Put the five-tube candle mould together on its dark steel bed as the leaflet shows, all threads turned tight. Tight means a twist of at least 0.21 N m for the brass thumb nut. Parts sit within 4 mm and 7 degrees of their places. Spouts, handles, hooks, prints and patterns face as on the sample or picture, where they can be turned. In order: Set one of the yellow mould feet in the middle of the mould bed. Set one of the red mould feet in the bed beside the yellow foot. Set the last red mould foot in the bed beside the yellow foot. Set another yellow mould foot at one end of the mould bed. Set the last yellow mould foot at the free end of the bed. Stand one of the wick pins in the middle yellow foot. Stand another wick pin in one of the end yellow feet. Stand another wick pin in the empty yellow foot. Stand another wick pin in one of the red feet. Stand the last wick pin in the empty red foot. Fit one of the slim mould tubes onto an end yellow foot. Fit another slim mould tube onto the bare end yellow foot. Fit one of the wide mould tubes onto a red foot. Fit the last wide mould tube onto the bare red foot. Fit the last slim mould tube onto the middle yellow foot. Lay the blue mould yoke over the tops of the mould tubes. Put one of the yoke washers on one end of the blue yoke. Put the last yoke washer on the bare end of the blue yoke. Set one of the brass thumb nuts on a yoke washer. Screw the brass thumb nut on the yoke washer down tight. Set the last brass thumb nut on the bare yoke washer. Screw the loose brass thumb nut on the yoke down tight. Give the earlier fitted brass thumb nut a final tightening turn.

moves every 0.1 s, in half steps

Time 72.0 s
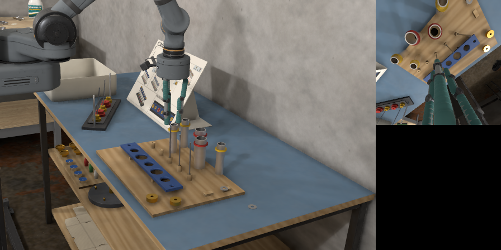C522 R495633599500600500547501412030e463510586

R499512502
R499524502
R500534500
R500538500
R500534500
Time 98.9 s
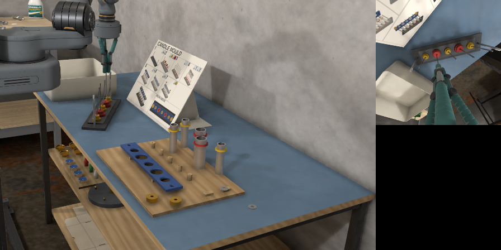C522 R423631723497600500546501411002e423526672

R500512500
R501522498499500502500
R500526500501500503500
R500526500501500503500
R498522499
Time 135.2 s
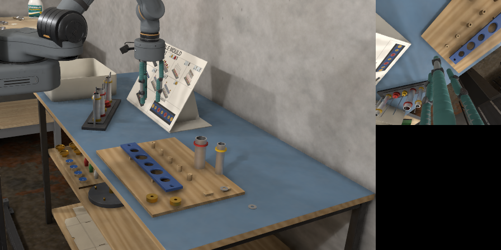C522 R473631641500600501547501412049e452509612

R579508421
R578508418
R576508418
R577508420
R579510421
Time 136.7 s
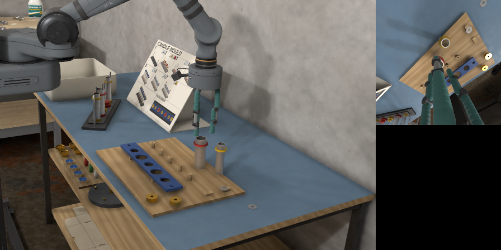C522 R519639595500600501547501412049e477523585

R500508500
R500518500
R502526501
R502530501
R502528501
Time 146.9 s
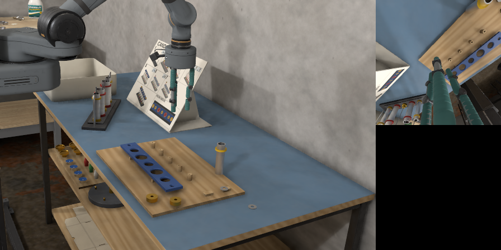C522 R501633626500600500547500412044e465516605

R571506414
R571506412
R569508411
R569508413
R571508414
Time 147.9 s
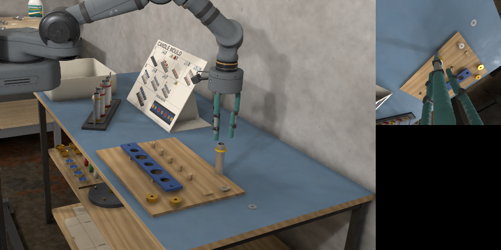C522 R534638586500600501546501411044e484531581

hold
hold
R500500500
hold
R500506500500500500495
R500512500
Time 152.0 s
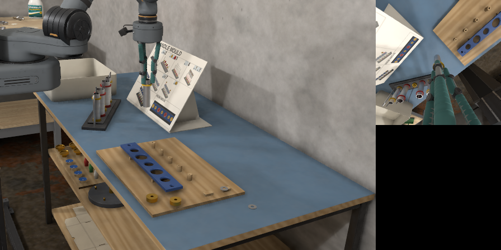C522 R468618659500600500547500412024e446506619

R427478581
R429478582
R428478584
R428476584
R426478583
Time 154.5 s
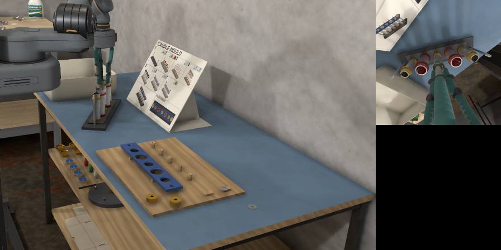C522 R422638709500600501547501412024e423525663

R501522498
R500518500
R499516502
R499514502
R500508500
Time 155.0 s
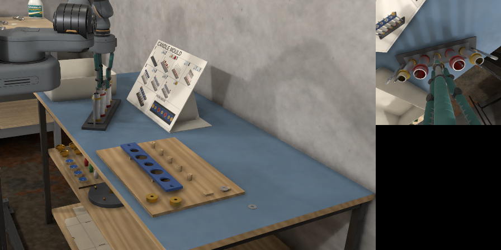C522 R422642709500600501547501412024e423528664

hold
hold
R500504500499502502540
R500504500499502502540
R500502500500500500540
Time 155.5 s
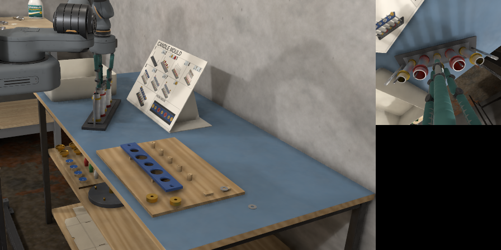C522 R422643709499600501546501411030e423529665

R500494500500498500540
R499484497500498500540
R501472498500500500540
R500454500500500500540
R503440499500500500534
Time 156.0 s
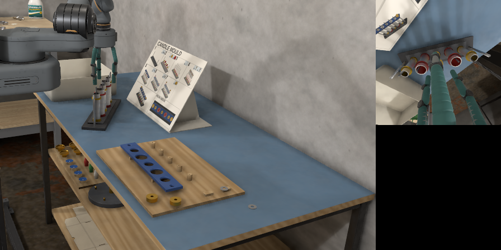C522 R422637709499600501547501412073e423525662

R508442482
R517454461
R528474434498496499500
R538492411498492499500
R542506400498490499500
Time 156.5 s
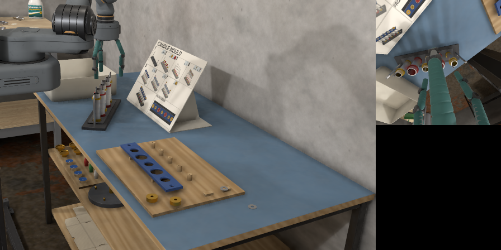C522 R429627693500600501550501414098e426514649

R544514399498488499500
R544520399497486501500
R544522401499486502500
R544522401500486500500
R544522399498486499500
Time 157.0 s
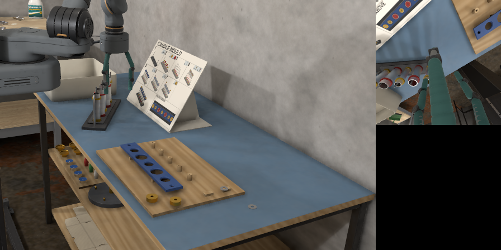C522 R441632665499600501561501421098e433510633

R542522398498484499500
R544524401498482499500
R544524401498484499500
R544524401498484499500
R544522399498484499500
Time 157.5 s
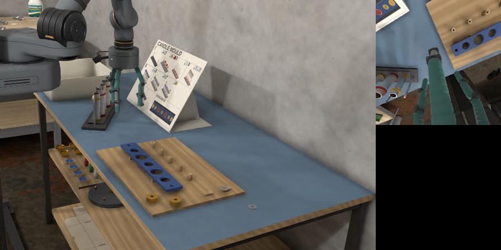C522 R453639638500600501573501432098e442510619

R544522399498484499500
R542522400498484499500e534514435
R542524400498484499500e535518434
R544524401498486499500e538516435
R544526401498486499500
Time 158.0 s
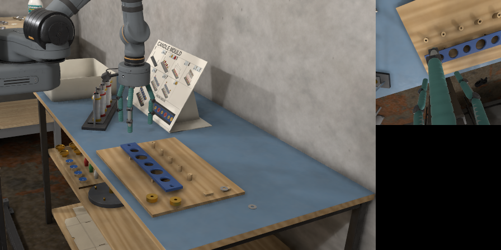C522 R465645611499600500582501443098e452514602

R544528401498488499500
R543530403501490498500
R540534410501492498500
R534536423498494499500
R523532449
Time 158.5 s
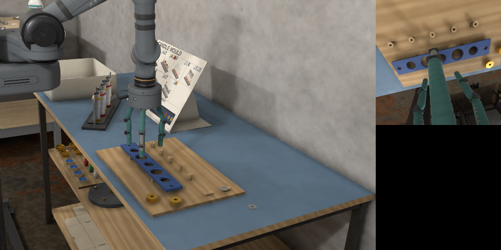C522 R475654587500600500586500449098e464521584

R513526475
R507512492
hold
R502498501
hold
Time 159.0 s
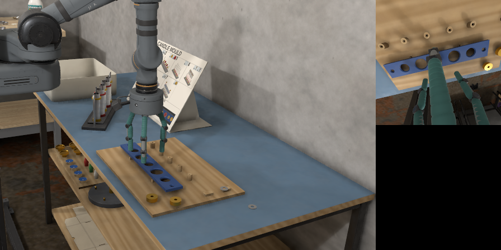C522 R476657585500600500586500449098e466525582

R502502501
R502510501
R502520501
R502530501
R502538501
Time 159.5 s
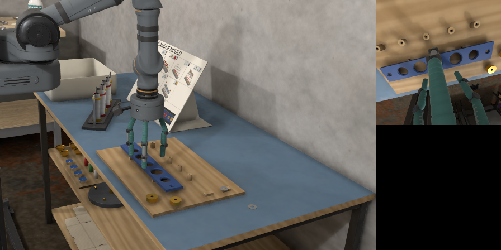C522 R477662585500600499586500449098e467529582

R500534500
R500524500
R500512500
R500504500
hold
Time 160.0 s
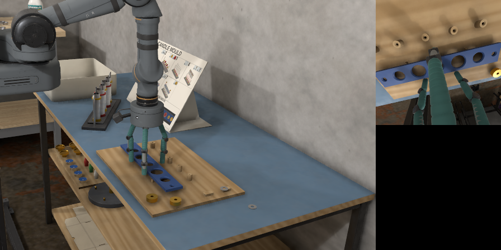C522 R477667586500600500586500449098e467534582

Re480502489
hold
hold
hold
hold
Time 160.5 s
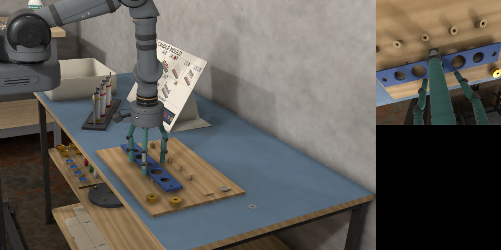C522 R477667585500600500586500449098e464535581

hold
R498500499500500500473
hold
hold
hold
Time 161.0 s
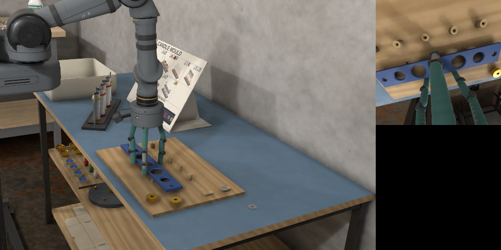C522 R477667586500600500586500449080e465535581

hold
hold
hold
hold
R500494500500500500490
R500482500
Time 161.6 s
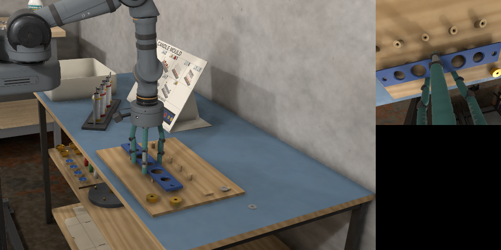C522 R477666585500600500586500449076e464534581

R494466511
R486450529
R476442553500502500500
R467446575500504500500
R461454586500508500500
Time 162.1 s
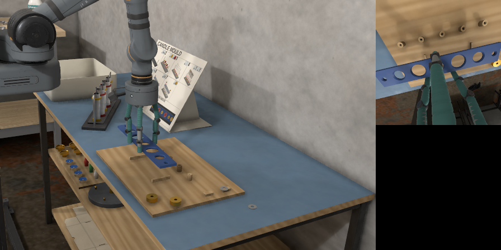C522 R471652598501600499585499447076e457523588

R457460591501510503500
R456464593501510503500
R456468593502512501500
R456470593500514500500
R456470595499514502500
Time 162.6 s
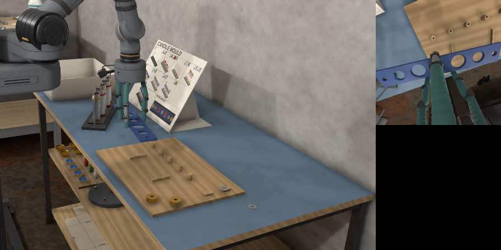C522 R459643623500600499578499438076e445515604

R458470596501514503500e461490542
R458472596502514501500
R456470593502514501500
R456470593502516501500
R458470596502516501500
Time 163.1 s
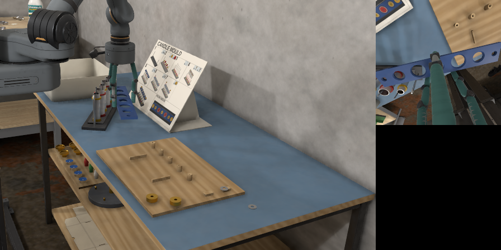C522 R448636646500600499569499428076e436513616

R458470596502516501500
R456470593500516500500
R458472594500514500500
R458472594502514501500
R458472596502514501500
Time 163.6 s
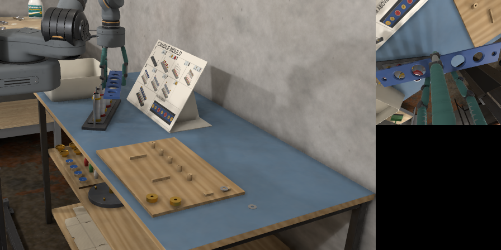C522 R435627674499600499557499418076e430513630

R458472596502512501500
R456476595502512501500
R456484595502510501500e480526561
R457494597500510500500
R460510588503508499500
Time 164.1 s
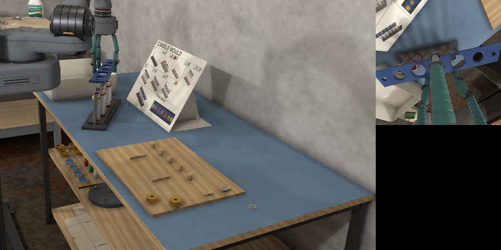C522 R423623700498600498548499412076e425519648

R468532572
R479540546
R491534520502500501500
R498522506
R502510501
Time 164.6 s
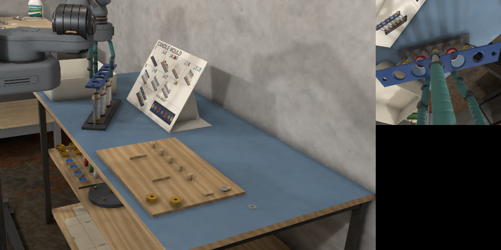C522 R419631709499600499547499412076e422527658

hold
hold
hold
R502506501
R501514503501500498500
R501518503
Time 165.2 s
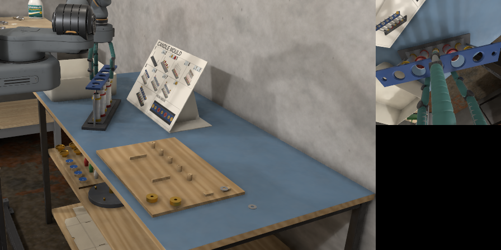C522 R419633709499600499547500412076e422528659

R500520500
R499518497
R499516497
hold
R500502500
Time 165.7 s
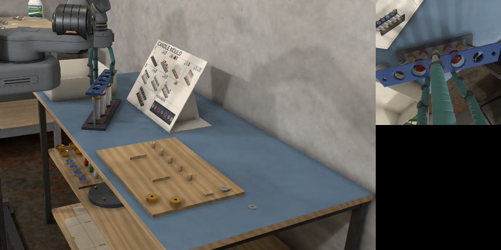C522 R419637709500600499547499412076e421531660

hold
hold
R500508500
R498516499500498500500
R498522499
R498522499
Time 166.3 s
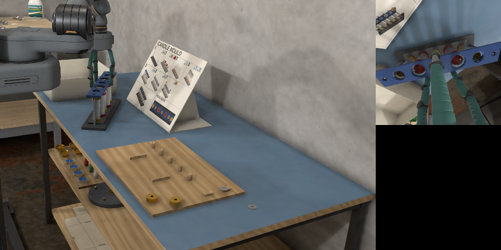C522 R419641709500600499548499412076e421532661

R500522500
R500518500
R500510500
hold
hold
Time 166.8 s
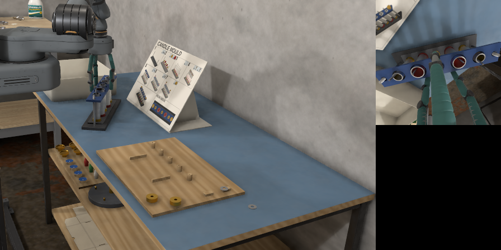C522 R419644709500600499547499412076e421535662

R500502500500500500510
hold
hold
hold
hold
hold
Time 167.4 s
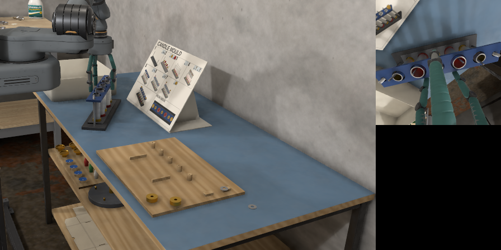C522 R419644709500600499547499412086e421535662

hold
R500498500
R500490500
R500480500
R504462495
R511442487
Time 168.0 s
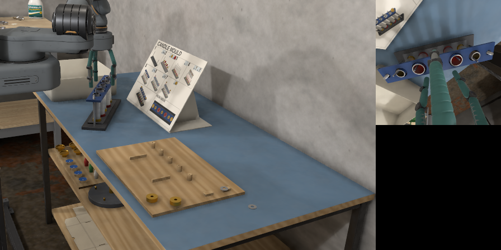C522 R419640708500600499547499412086e421532660

R525438468
R543448440500502500500e523456438
R560466421
R567482413497504501500
R567496413497504501500
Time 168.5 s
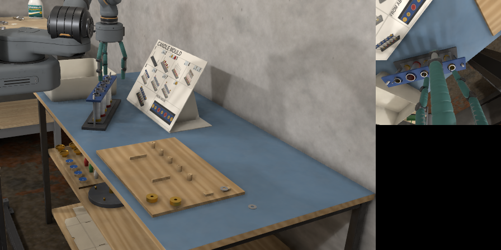C522 R434628690500600500546500411086e428520644

R566506415498506499500
R565508412498506499500
R566510410498506499500
R568512411500506500500
R567514413500506500500
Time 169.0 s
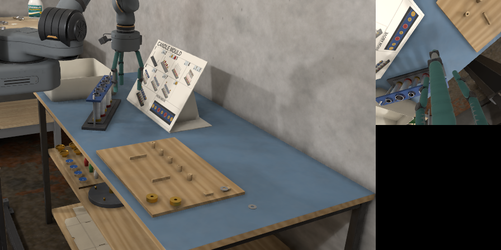C522 R452631666500600500541500409086e437515628

R567512413498506499500e531500445
R567512413498506499500
R568512411498506499500
R568512411498508499500
R567512413500508500500
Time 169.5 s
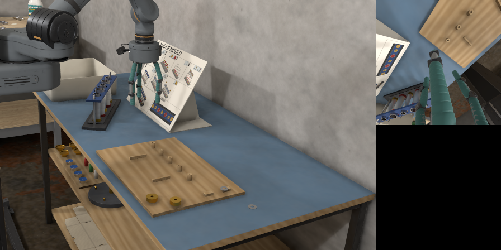C522 R470634643499600500535500406086e446515613

R567512413500506500500
R565512412498506499500
R567512413498508499500
R569512413499508497500e535516446
R567512413501506498500e532520441
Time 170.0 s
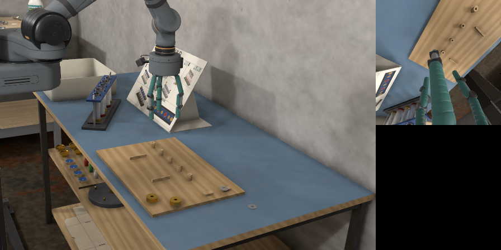C522 R487637621499600500530500405086e457517598

R566512410501506498500
R566512410498508499500
R569512413498508499500
R568512415499506497500
R567512413499506497500
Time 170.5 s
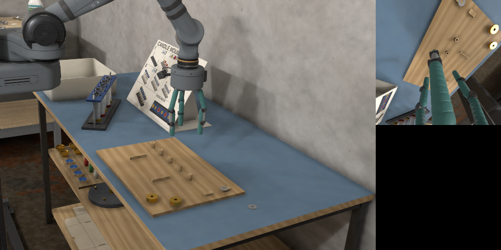C522 R505640598499600500524500403086e467523583

R566512410499506497500
R568514411500506500500
R567516413500504500500
R566518415499504497500e531550451
R566522415499504497500
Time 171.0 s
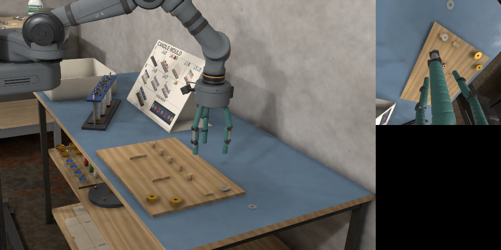C522 R525645571499600501519501402086e478533569

R561528417
R556538428499502497500
R542542449
R524536472
R509522491
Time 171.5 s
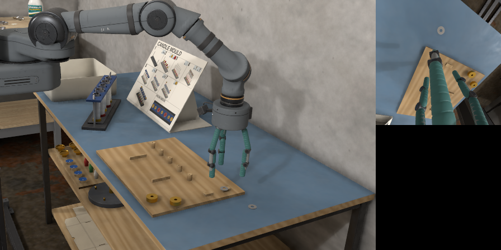C522 R536654557499600501518501402086e486549561

hold
R502502501
hold
hold
R499506502500500500460
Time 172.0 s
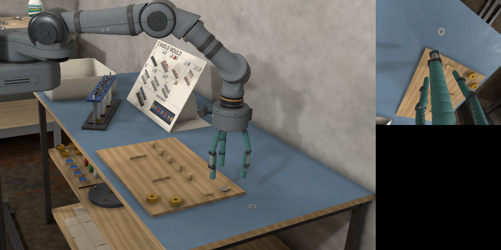C522 R536655557500600500518500402086e486550561

R499512502500500500460
R500514500500500500460
R502516501500500500460
R500516500500500500461
R500516500
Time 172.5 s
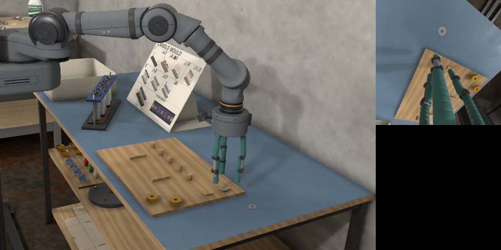C522 R536659557500600500518500402053e486553561

R502516501
R501518503
R499522502
R500524500
R501522498
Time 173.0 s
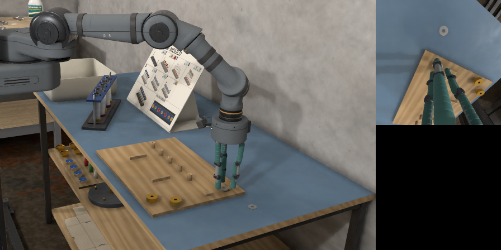C522 R536665557500600500518500402036e487557562

R501518498
R500510500
hold
hold
R500500500
R500500500500500500482
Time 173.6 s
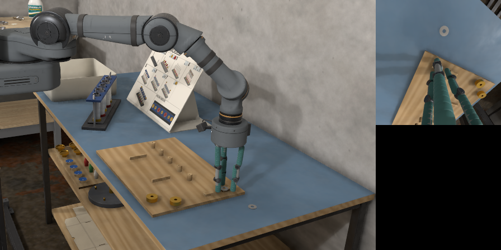C522 R536667557500600500518500402036e488559562

hold
R500500500
hold
hold
hold
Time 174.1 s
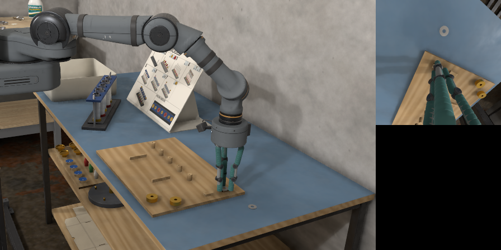C522 R536667557500600500518500402022e488559562

R500498500500500500492
R499490502
R495478509
R482468530
R468462553
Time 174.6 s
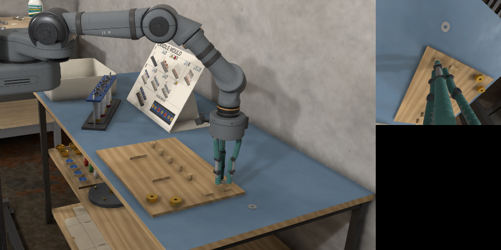C522 R534662561500600500518500402022e486554563

R456464576e473440537
R448470588499498502500
R444476593501496503500
R445478596501496503500
R445480596501496503500
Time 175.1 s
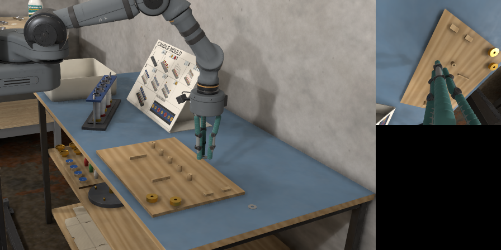C522 R521655583500600500520500402022e479539576

R443482595501496503500
R443484595502496501500
R445484596502494501500e467474556
R445482596499494502500e467480561
R443482595499494502500e467484561
